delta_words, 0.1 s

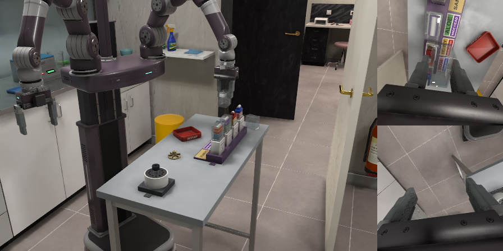R -492 436 1077, 0 100 0, 67 0 74, 94. L 157 458 1481, -1 100 -1, -90 0 44, 41. Base. Camera 696, 0 38 93, 100 1 0

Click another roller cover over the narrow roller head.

R right 0 L right 32 down 13 away 18 tipright 1 close 14
